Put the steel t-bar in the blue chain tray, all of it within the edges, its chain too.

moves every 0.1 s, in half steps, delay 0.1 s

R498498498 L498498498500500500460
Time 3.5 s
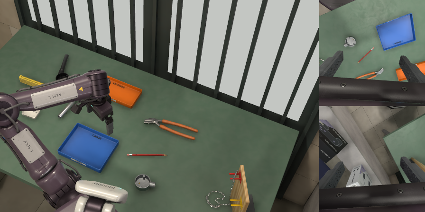C553 R598863367500600500437500577110e566774301 L459843491500600500437500577110e398765446

L500504498501504496460
L502510498502510490460
L500520498505518483460
L502528500507526475468
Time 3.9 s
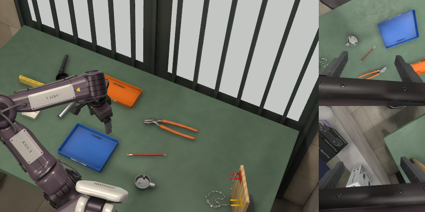C553 R598863367500600500437500577110e566774301 L460846491507600501443503582077e393770446

L515536497508534467500
L534540492510538461500
L560542485510540459500
L584542477512542460500
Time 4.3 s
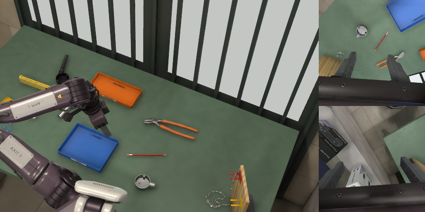C553 R597862366500600500437500577110e566774301 L468854490535594501470510595060e381785445

L601540473512542460500
L614540469510542457500
L619536466510538461500
L617532466509534465500
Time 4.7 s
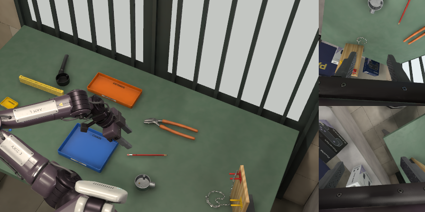C553 R598862367500600500437500577110e566774301 L492863483561579492504506600060e381797455

R498500498 L615526465508526471500
L614518467506518479500
L614510467504510489500
L614506469501504496500
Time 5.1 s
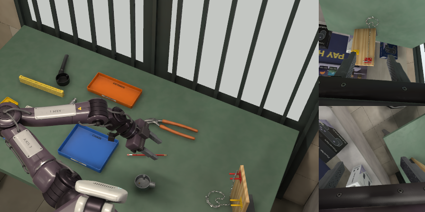C553 R597863367500600500437500577110e566774301 L518868476572568485520500598060e394817473

L612502471
L612500471
L612500469
L610502468e631548519
